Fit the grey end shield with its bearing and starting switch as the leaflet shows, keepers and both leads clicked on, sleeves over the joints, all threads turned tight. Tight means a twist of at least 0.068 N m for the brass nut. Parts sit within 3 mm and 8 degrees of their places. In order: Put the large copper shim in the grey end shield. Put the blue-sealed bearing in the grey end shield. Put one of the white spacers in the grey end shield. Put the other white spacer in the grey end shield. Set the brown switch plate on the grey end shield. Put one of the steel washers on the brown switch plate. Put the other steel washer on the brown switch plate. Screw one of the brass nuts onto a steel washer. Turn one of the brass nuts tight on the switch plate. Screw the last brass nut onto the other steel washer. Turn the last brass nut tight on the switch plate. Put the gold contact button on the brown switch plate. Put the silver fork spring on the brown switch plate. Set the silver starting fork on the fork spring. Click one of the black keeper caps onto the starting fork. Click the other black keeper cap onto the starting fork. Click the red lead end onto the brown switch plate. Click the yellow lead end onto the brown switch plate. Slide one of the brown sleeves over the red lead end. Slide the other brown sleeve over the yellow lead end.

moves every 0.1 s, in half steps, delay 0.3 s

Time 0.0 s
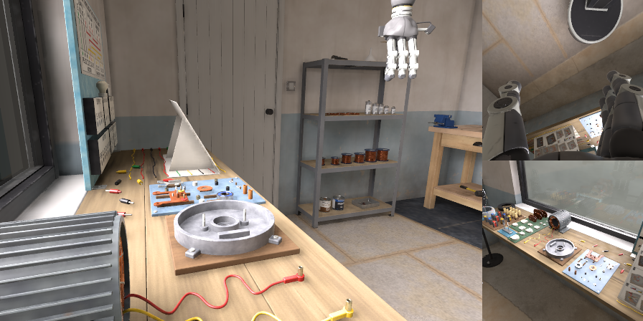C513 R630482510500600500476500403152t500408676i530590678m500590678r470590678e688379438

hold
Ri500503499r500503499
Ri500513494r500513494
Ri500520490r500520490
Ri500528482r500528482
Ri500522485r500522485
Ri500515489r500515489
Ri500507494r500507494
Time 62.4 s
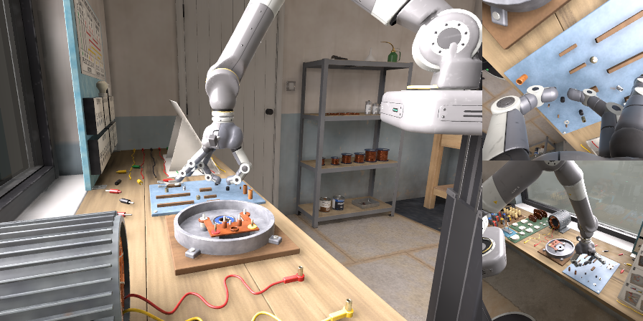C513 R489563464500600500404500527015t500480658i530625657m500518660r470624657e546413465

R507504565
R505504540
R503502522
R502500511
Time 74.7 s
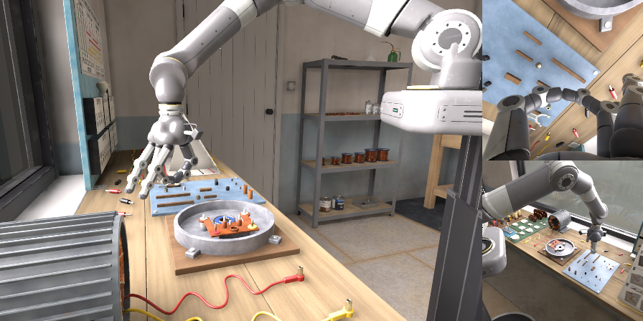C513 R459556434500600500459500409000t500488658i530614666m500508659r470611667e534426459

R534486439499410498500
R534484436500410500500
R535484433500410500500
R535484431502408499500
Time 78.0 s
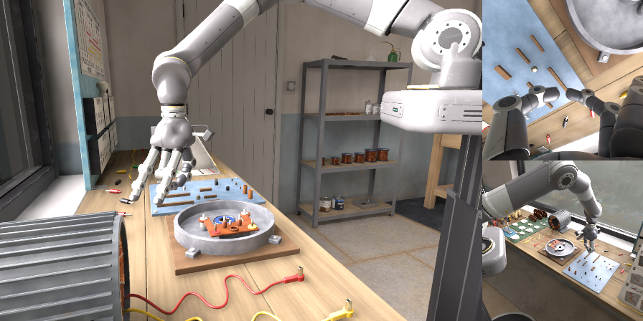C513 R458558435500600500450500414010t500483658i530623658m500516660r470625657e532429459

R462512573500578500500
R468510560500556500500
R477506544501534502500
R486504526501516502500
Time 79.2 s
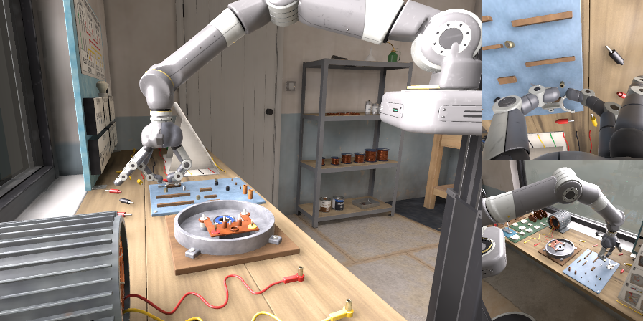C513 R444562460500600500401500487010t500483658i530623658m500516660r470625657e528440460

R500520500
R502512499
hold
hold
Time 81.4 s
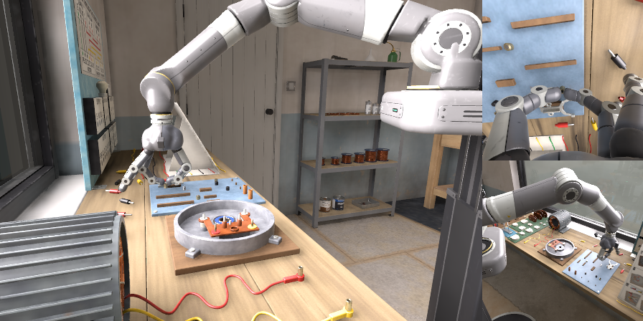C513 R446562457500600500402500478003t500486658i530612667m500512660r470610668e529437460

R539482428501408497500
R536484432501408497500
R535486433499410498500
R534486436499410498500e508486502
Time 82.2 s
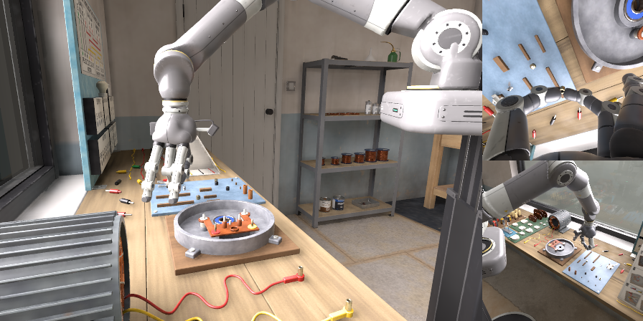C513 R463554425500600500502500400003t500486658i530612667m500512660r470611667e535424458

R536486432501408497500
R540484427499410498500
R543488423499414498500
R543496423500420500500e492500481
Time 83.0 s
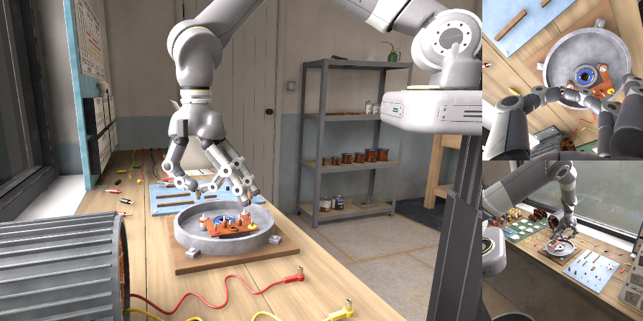C513 R481550393499600501599501485003t500486658i530612667m500512660r470611667e534421451

hold
R501502502
hold
hold
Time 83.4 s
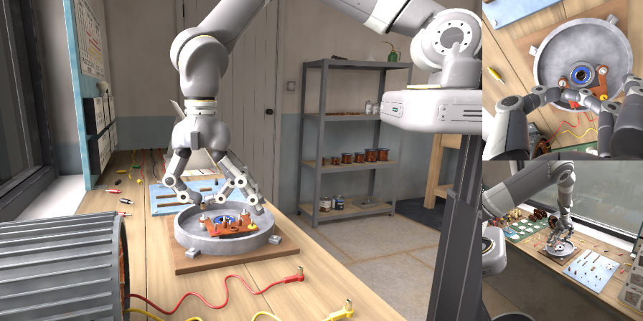C513 R481554392500600500600500493003t500486658i530612667m500512660r470611667e532424450

hold
R500506500499500503500
R500514500498498504500
R500516500498498504500
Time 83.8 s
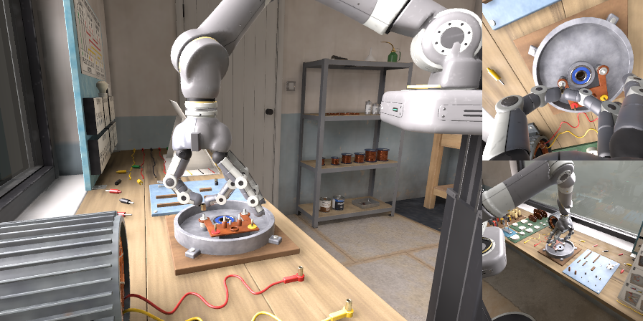C513 R481554392500600500600500493003t500486658i530612667m500512660r470611667e532424451

R501514502499500503500
R500508500
hold
R500500500
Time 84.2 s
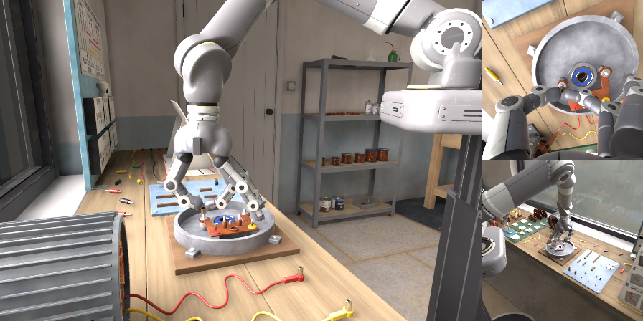C513 R481557392497600499600502493003t500486658i530612667m500512660r470611667e532425451

hold
Ri500499501m500498499r500499501
R500500500500508500500
R500502500500548500500e507470452
R502502499500590500500e515444403
R501500497500606500500e519444391
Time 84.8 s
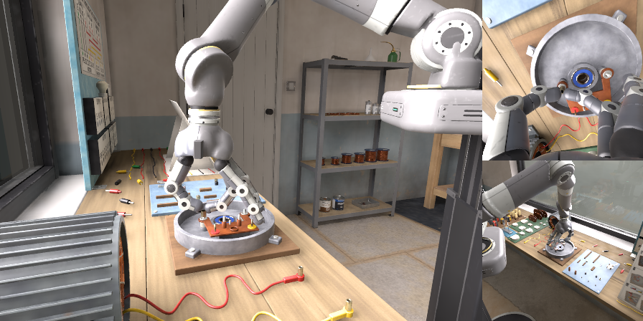C513 R481557392497600499600503491003t500486658i530611667m500512660r470611667e532425451

R499498498499608498500
R498498501499610498500e509484448
R499500503499610498500m500498500
R500500500500610500500
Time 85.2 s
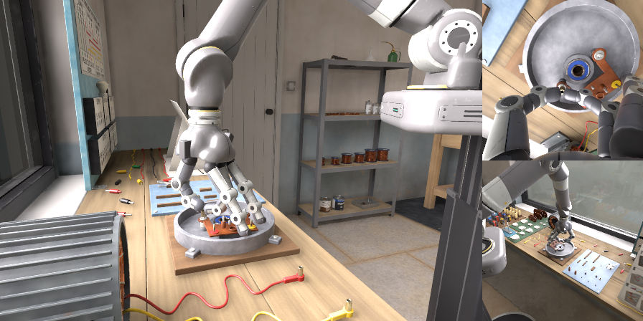C513 R481557392498600500566502425003t500485658i530611668m500512660r470610668e535414432

R500500500500612500500
R500500500498614501500
R500500500498614501500
R501500502498614501500
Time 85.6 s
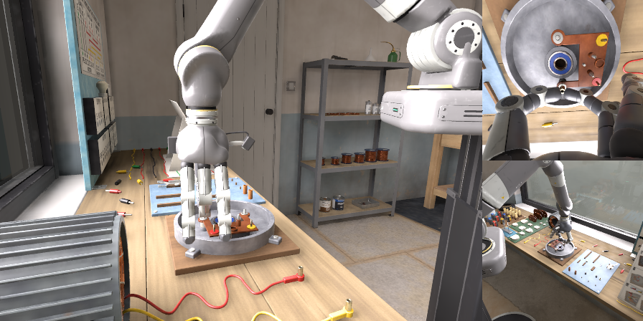C513 R481557392499600501496501400003t500485658i530611668m500512661r470610668e537412422

R500500500498614501500
R500500500498614501500
R500500500500614500500
R500500500500614500500
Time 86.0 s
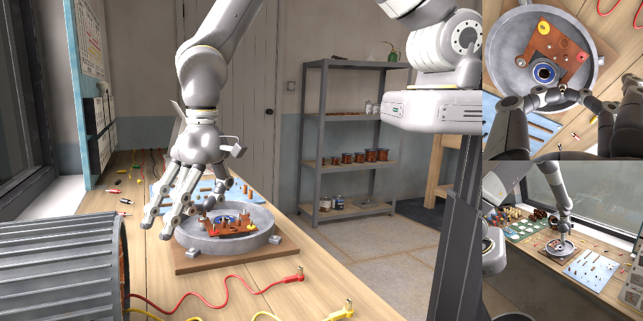C513 R481557392499600500413499450003t500486658i530611668m500512661r470610668e539411413

R500500500499614503500
R502500499502614503500
R500500500501614502500
R500500500501614502500
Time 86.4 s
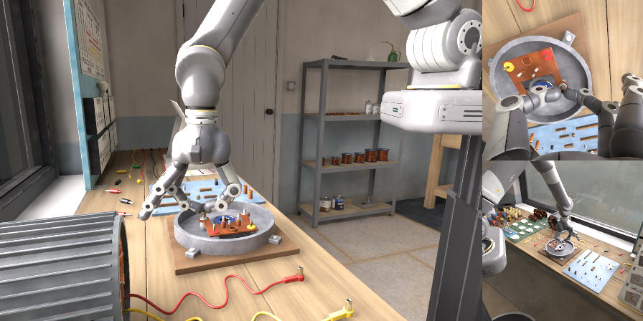C513 R481557392499600501407499537003t500486658i530611668m500512661r470610668e542410403

R500500500501614502500
R500500500503614501500
R500500500503614501500
R500500500503614501500
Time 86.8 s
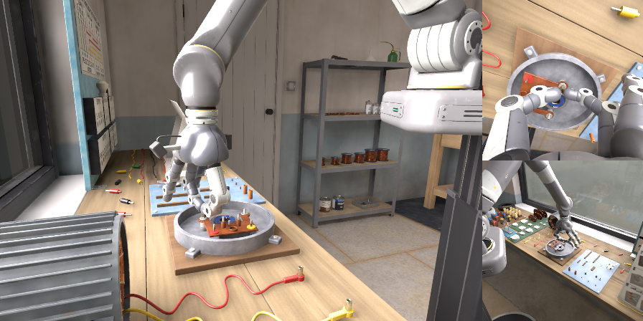C513 R481557392499600503471497596003t500486658i530611668m500512661r470610668e545412391

R500500500502616499500
R500502500502614499500
R500502500503614501500
R500500500503614501500
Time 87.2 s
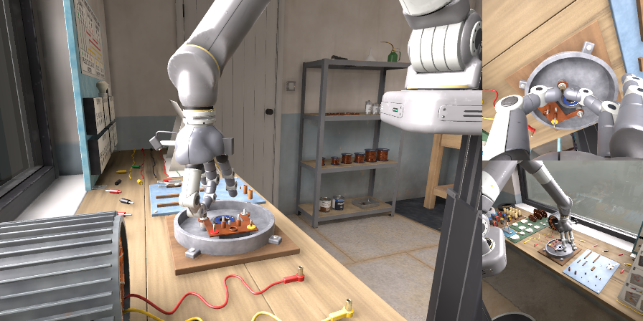C513 R481557392502600503547496588004t500486658i530611668m500512661r470610668e548418380

R500500500500612500500
R500502500500580500500m500496497
R501500502500532500500
R501500502
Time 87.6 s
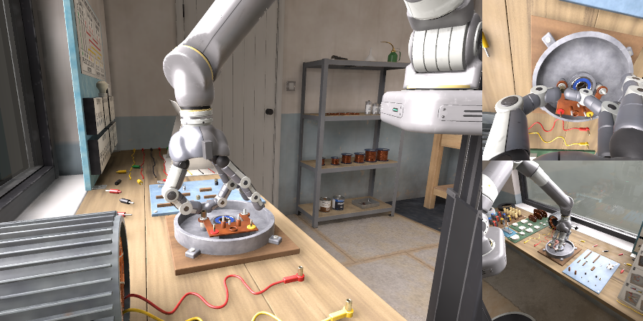C513 R481557392505600501600495508004t500486658i530611668m500513661r470610668e550424370

hold
R501500502500500500500
R501500502500496500500t500501500m500498499
R501500502500488500500t500499500m500501500
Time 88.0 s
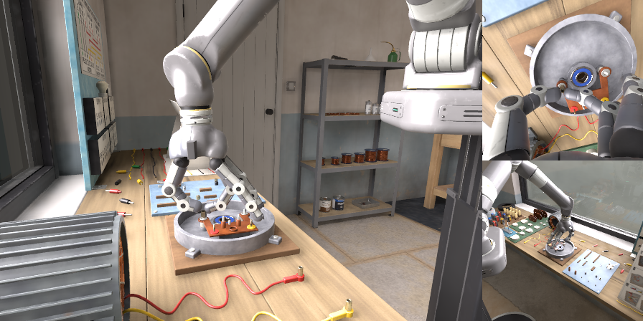C513 R481557392505600500600495494004t500486658i530611668m500513661r470610668e551425369

R501500502499456498500t500498500m500502500
R501500502499414498500t500497500m500503500
R500500500500392500500t500499500i500502499r500502499
R500500500500386500500t500499500i500507495r500508495
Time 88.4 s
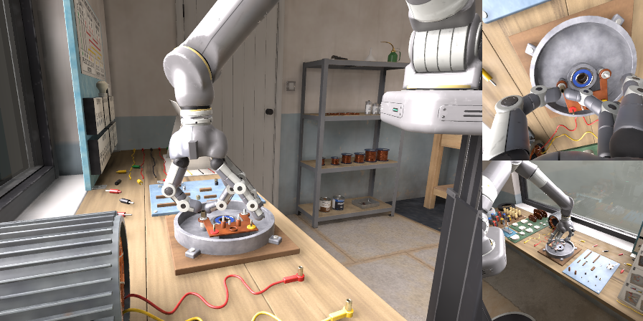C513 R481557392505600500599495510005t500485658i530611668m500513661r470610668e550424371

R500500500500386500500i500510492m500500499r500511492
R498498501500386500500i500510492r500510492
R500498500500386500500i500507494r500506495
R500500500500386500500i500505496r500505496
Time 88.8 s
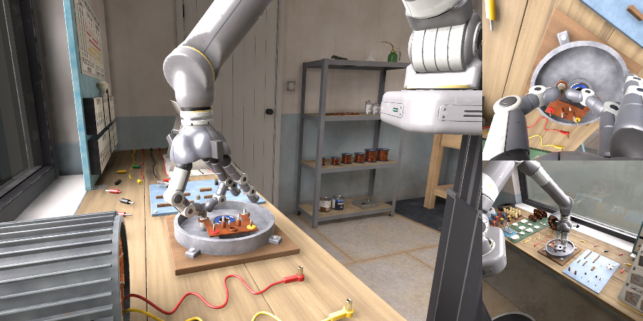C513 R481558392503600504557495582009t500483658i530616664m500515661r470618663e548418379

R500500500500386500500r500505496
R501500502500388500500
R500498500498388501500
R500498500499386498500
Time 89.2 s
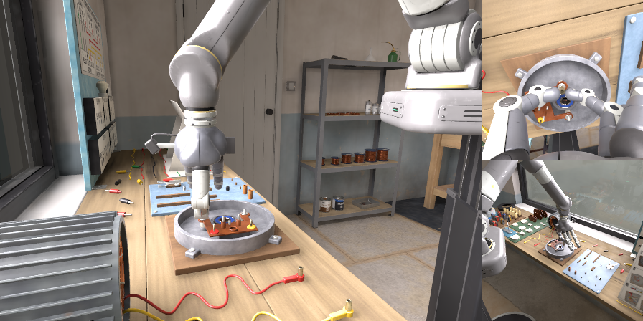C513 R481558392499600506472494596008t500483658i530625657m500515660r470624658e546413389

R500500500499386498500r500502498
R498500501500386500500
R500498500500388500500
R500498500499388498500
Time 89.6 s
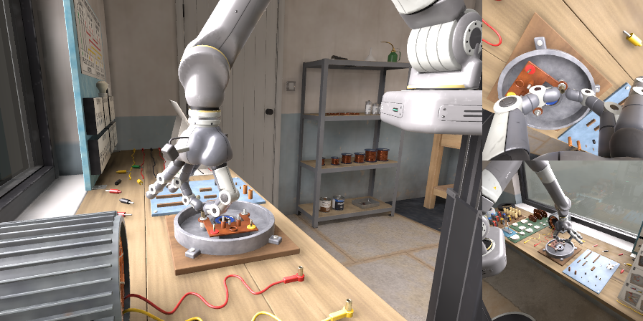C513 R481558392495600502408495538008t500483658i530625657m500515660r470623659e543410401

R501500502499386498500
R501502502499386498500
R501500502500390500500
R500500500500392500500
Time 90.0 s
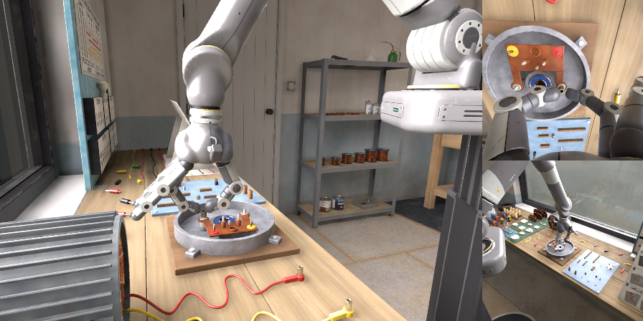C513 R481557392495600498412495452008t500483658i530625657m500515660r470623659e540409415

R500500500499392498500
R501500502499394498500
R501500502500398500500
R502502499500398500500
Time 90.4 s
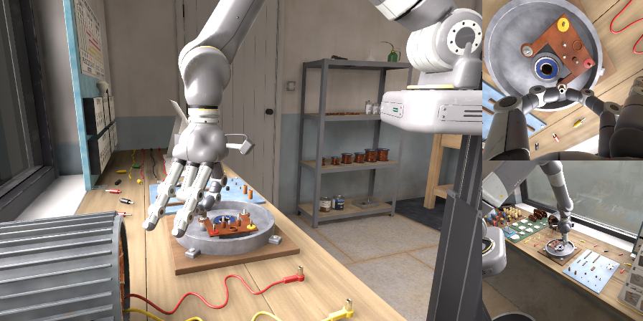C513 R481557392499600495479495402008t500483658i530625657m500515660r470623659e536412427

R500500500500396500500
R500500500500398500500
R500500500499396498500e486530541
R503502501501392497500e481550565
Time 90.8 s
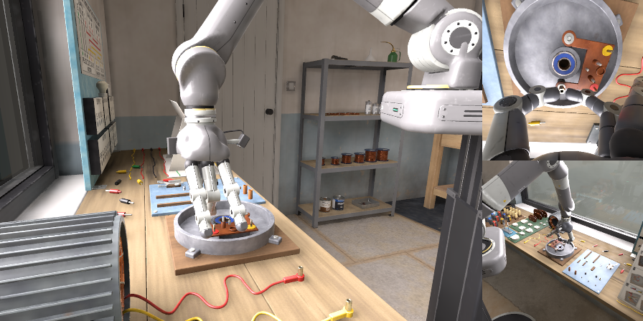C513 R481557392503600496564495424008t500483658i530625657m500515660r470623659e534417436

R499502503500396500500e481562580
R498500501498436501500e490542553
R500498500500480500500
R501500497
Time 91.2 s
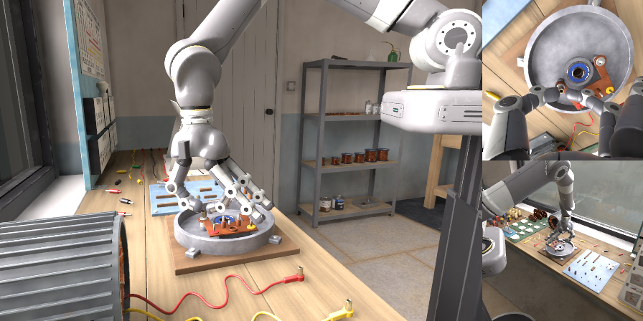C513 R482558392506600499599494485008t500483658i530625657m500515660r470623659e530426449

hold
hold
hold
Rt500505500m500495500r500502498
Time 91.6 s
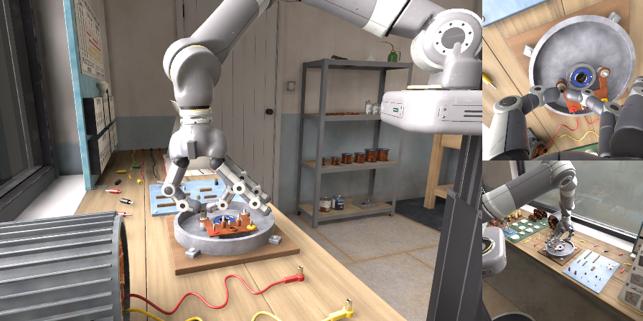C513 R481558392506600500600494494008t500483658i530625657m500515660r470623659e530428450

hold
Rm500495500
Rt500500499m500499499
Rt500501498i500498502m500496497r500500499
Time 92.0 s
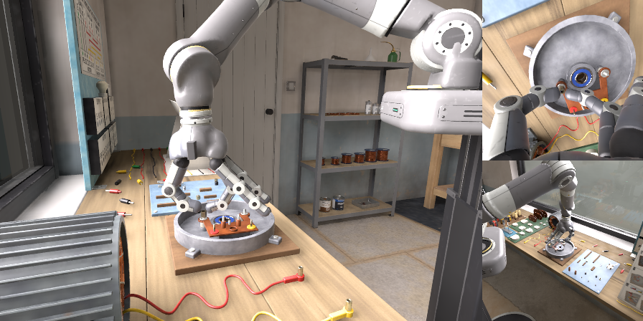C513 R481557392505600500600495493004t500485658i530625657m500513660r470622659e530428450

Ri500495504r500498502
R502500499500526500500t500502499i500494505m500496498r500497502e505482482
R502500499500574500500i500495504r500499501e513450441
R502500499500604500500i500494505r500499500e520436412
R500498500501608502500t500503499i500494504r500501499e521448421
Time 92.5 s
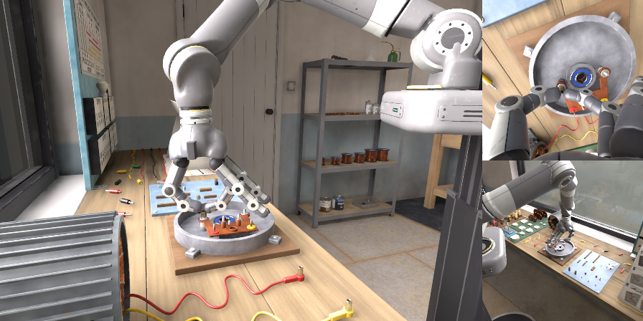C513 R481558392506600500599494490004t500485658i530621660m500512660r470619662e530427449

R498498501501606502500
R498498501500604500500m500498499r500496503
R500498500500604500500i500497502
R500500500500606500500
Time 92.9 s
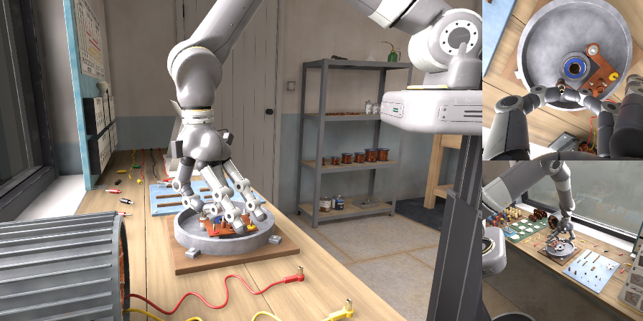C513 R481558392503600496565495424003t500485658i530614665m500511660r470616664e534416433

R500500500500608500500
R500500500500608500500
R500500500500610500500e516484441
R500500500500612500500
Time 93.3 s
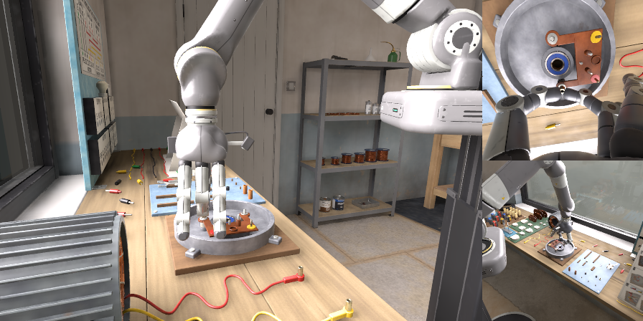C513 R481558392500600495488495401003t500486658i530611667m500512660r470613667e537412425

R500500500500612500500
R500500500500614500500
R500500500501616502500
R500500500503614501500
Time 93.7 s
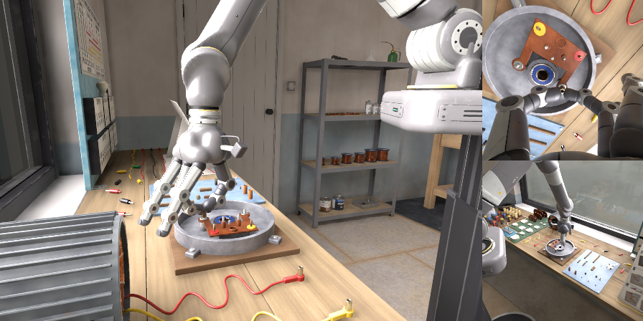C513 R481558392496600497417495445003t500486658i530610668m500512660r470613667e540409412

R500500500502614499500
R501500502500614500500
R501500502500614500500
R501500502500614500500
